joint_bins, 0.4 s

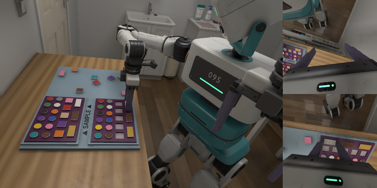R joints 79 66 -71 137 -87 100 -83, 311 -246 37, 0 0 -100, 46 89 0, 56. L joints 146 51 -105 112 133 -104 62, 320 220 264, 0 0 -100, 0 100 0, 128. Torso joints 302. Base. Camera 690 287 562, -53 -62 -58, -82 55 15

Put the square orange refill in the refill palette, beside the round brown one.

136 143 139 119 142 137 133 76 128 128 128 128 128 128 128 255 128 128 128 128
